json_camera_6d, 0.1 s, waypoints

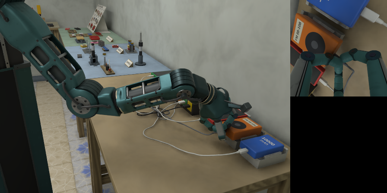R 241 114 749, 37 78 51, -86 49 -12, 0, tips 0 0 126, 10 6 135, -10 6 135. Base. Camera 1296, 2 -91 -41
{"arm": {"position": [0.241, 0.114, 0.749], "rotation": [0.341, 0.394, -0.854, -0.864, 0.488, -0.120], "gripper": 0.000, "thumb": [0.000, 0.000, 0.126], "index": [0.010, 0.006, 0.135], "middle": [-0.010, 0.006, 0.135]}, "base": [0.000, 0.000, 0.000]}

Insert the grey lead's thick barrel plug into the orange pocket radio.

{"arm": {"position": [0.247, 0.113, 0.751], "rotation": [0.342, 0.393, -0.853, -0.865, 0.487, -0.122], "gripper": 0.006, "thumb": [0.000, 0.004, 0.124], "index": [-0.012, -0.007, 0.111], "middle": [0.014, -0.008, 0.111]}, "base": [0.000, 0.000, 0.000]}
